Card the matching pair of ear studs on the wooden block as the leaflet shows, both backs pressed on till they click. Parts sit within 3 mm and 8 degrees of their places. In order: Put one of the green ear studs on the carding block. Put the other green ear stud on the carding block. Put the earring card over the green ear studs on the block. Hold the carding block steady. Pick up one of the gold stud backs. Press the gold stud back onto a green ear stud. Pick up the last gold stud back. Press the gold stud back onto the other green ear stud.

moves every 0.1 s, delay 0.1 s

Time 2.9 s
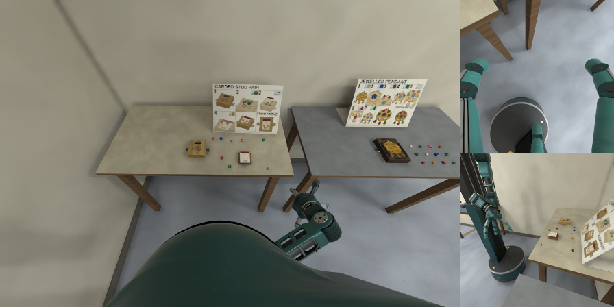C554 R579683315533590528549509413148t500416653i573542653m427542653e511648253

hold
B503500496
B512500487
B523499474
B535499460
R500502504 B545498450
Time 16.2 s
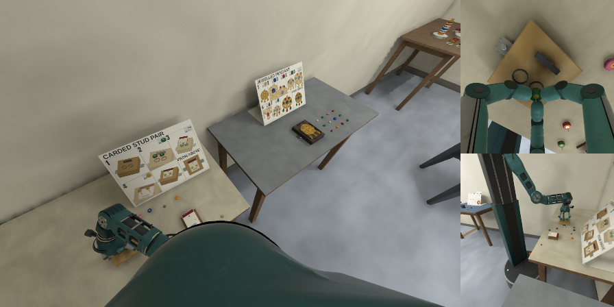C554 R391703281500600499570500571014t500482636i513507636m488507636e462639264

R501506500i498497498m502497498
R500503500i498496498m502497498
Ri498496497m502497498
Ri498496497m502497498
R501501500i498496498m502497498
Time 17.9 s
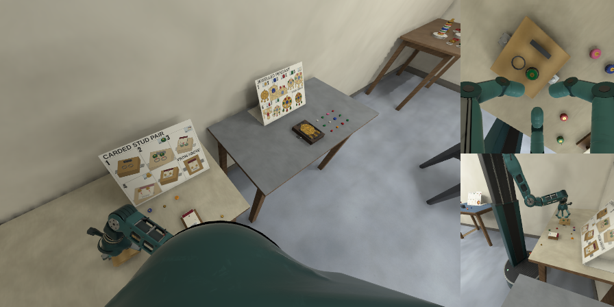C554 R397695282484599506572507569039t500471637i524514636m476514636e476646258

R530489502506504518500
R532491502507504517500
R538494502507505514500
R542496502505506509500
R540500503500506498500
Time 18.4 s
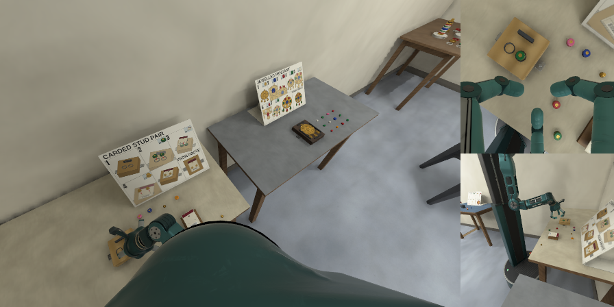C554 R413689283457588519572521566041t500471637i525514636m475515637e501649242

R535503504495506488500
R530506504492505484500
R528509504491505483500
R527512504491504482500
R525515503491504483500
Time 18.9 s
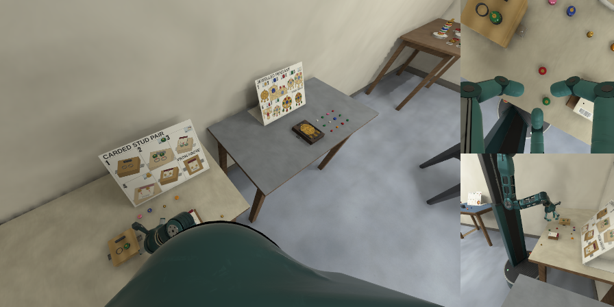C554 R432691284473595515581514557041t500471637i525514636m475515637e505648237

R521519502491504485500
R516522502491503487500
R510521502494502491500
R504517502497501495500
R502510500
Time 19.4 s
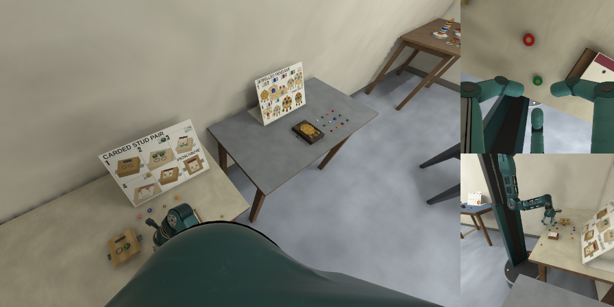C554 R443701285498600501586501551041t500471637i525514636m475515637e500649242

hold
hold
hold
R499506500t500505500i498499501m503498500
R499512500t500507500i496498501m505497500
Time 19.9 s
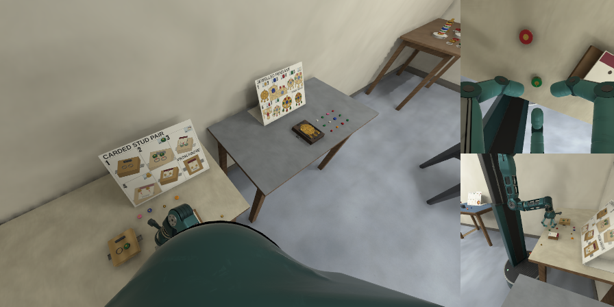C554 R443703285500600500586500551041t500471637i525514636m475515637e499649243

R500517500i496498500
R500520501i495497500m505497500
R500518501t500502500i495497500m505497500
R500513500t500502500i495497500m505497500
Rt500503500i495497500m505497500
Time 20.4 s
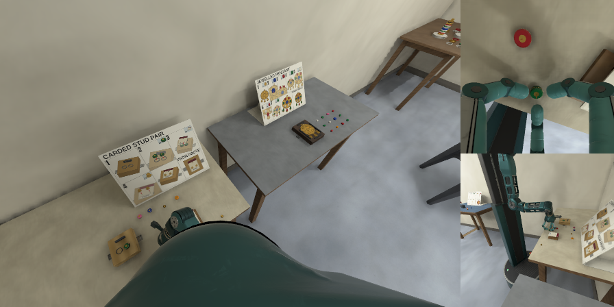C554 R443712286500600500586500551027t500478637i519511637m481511637e499649243

R500502500t500504500i495497500m505497500
Rt500504500i495497500m505497500
Rt500504500i495497500m505497500
Rt500500499i498499498m502499498
Rt500502497i496498496m504498496
